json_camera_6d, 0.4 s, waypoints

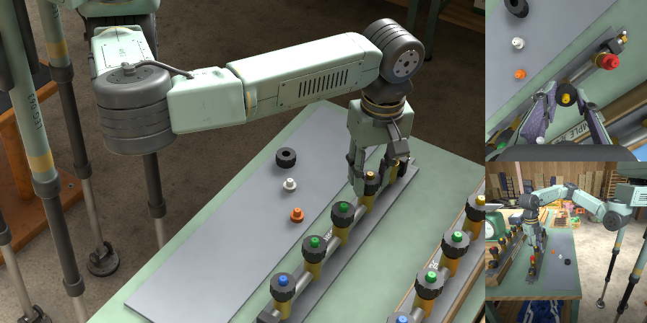R 205 25 1165, 0 73 69, 97 -17 17, 33. Camera 916, 0 -72 -69
{"arm": {"position": [0.205, 0.025, 1.165], "rotation": [-0.237, -0.668, 0.705, 0.971, -0.166, 0.170], "gripper": 0.033}}

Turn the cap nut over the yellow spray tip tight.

{"arm": {"position": [0.204, 0.025, 1.165], "rotation": [0.208, -0.673, 0.710, 0.978, 0.141, -0.153], "gripper": 0.044}}
